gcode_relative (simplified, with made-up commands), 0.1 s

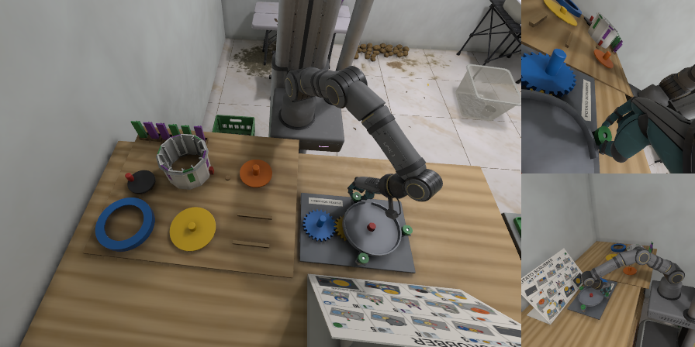R 440 184 895, 0 -1 -100, -63 -78 1, 10, tips 3 23 103, 15 53 105, 6 38 53. Base. Camera 830 -87 1621, -53 -4 -85, -8 100 0

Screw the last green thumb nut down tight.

G91 G1 X-0.7 Y0.4 Z-0.3 A-0.2 B0.0 C2.3 S10.3
M100 (index) -0.1 1.4 0.1
